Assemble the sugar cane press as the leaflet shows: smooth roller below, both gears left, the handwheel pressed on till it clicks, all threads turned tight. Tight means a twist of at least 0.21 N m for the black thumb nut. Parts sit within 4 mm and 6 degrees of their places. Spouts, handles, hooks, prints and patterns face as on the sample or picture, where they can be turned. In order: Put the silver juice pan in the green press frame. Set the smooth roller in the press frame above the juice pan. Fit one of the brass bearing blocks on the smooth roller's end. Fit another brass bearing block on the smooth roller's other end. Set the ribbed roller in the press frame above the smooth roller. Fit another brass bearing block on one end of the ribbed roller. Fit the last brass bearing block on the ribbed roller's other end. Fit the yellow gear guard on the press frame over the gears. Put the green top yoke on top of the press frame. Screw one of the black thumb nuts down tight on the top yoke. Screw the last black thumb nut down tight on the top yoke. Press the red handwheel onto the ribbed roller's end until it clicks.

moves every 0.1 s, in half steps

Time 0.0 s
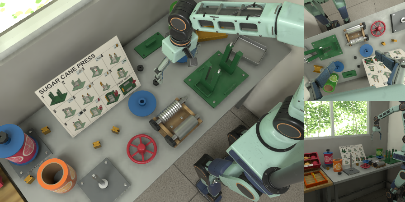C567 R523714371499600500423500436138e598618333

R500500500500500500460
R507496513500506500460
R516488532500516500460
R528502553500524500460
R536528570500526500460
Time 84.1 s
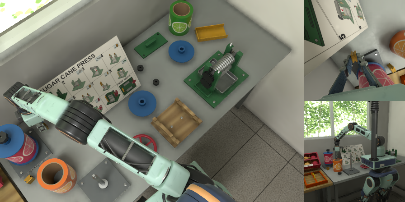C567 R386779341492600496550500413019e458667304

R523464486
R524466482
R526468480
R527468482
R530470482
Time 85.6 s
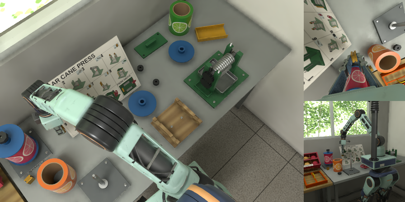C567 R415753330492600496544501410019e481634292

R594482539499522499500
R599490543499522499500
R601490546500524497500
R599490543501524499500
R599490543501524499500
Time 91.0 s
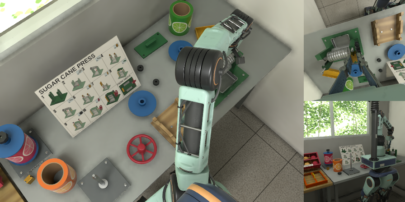C567 R567747397494600507426500432019e530637326

R501510499
R500510500
R499510499
R499510499
R500510500
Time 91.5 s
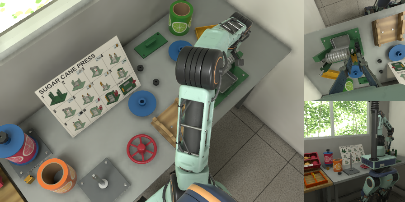C567 R567750396494600507426501432019e530638327

R500510500
R500510500
R500510500
R500510500
R501510499
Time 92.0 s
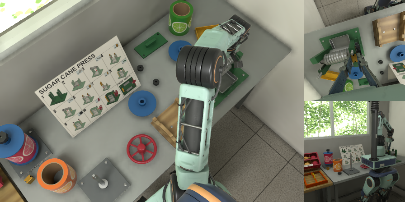C567 R567753397494600507426500432019e530639328

R501510499
R500508500
R500508500
R500510500
R500498500
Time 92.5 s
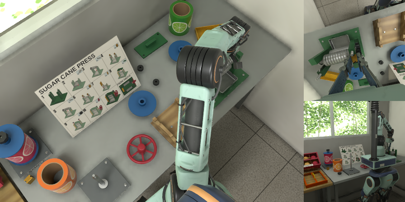C567 R567754397494600508426500432019e531640329

hold
hold
hold
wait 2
R500500500500500500510
R500500500500500500509
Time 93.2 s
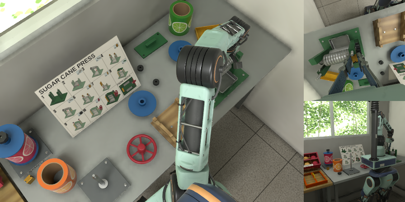C567 R567754397494600507426501432021e531640329

hold
hold
R500486500
R500452500500498500500
R485436490501492499500
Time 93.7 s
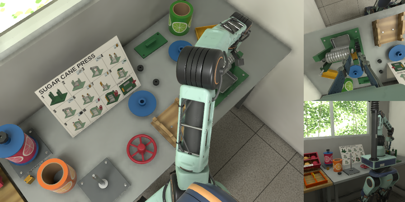C567 R567748397494600508427501431028e530638327

R451452470501484499500
R421476454500480497504
R411490447500480497500
R410498445500480497500
R409500444500480497500
